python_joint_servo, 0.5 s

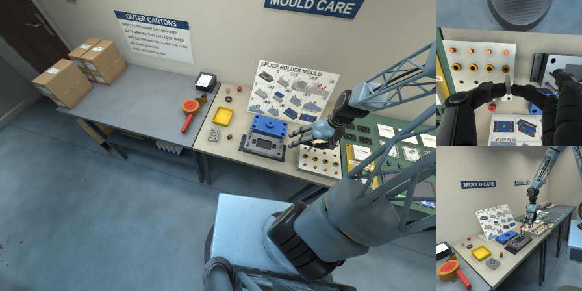R joints 43 19 22 133 -11 30 -93, 482 -174 99, 1 2 -100, 17 99 2, 5, tips 0 -17 157, 30 96 176, 0 12 159, -30 99 175. Torso joints 504. Base. Camera 8 212 788, 51 7 -86, 14 -99 0
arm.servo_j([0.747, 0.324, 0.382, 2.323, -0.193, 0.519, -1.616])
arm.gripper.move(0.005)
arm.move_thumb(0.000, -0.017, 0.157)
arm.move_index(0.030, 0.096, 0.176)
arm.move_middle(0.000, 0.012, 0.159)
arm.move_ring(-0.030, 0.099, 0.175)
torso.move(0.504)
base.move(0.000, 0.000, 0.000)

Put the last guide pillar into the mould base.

arm.servo_j([0.527, 0.287, 0.409, 2.440, -0.199, 0.437, -1.355])
arm.gripper.move(0.000)
arm.move_thumb(0.000, 0.000, 0.147)
arm.move_index(0.030, 0.095, 0.177)
arm.move_middle(0.000, -0.015, 0.141)
arm.move_ring(-0.030, 0.098, 0.175)
